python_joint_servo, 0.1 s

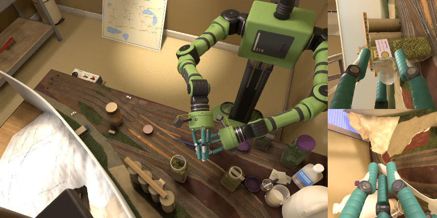R joints 86 26 -60 64 63 -49 -141, 771 -119 300, 82 38 -43, 18 -88 -43, 15. L joints 87 8 -97 58 -60 13 -88, 687 -150 168, 51 -79 -33, -60 -5 -80, 41. Torso joints 797. Camera 1095 -78 1069, -49 -26 -83, -39 92 -6
right.servo_j([1.504, 0.461, -1.053, 1.116, 1.108, -0.858, -2.462])
right.gripper.move(0.015)
left.servo_j([1.523, 0.136, -1.696, 1.015, -1.042, 0.233, -1.533])
left.gripper.move(0.041)
torso.move(0.797)

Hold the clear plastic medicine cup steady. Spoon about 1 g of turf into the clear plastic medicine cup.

right.servo_j([1.412, 0.579, -1.045, 1.353, 1.051, -0.734, -2.368])
right.gripper.move(0.012)
left.servo_j([1.521, 0.135, -1.694, 1.013, -1.042, 0.233, -1.536])
left.gripper.move(0.040)
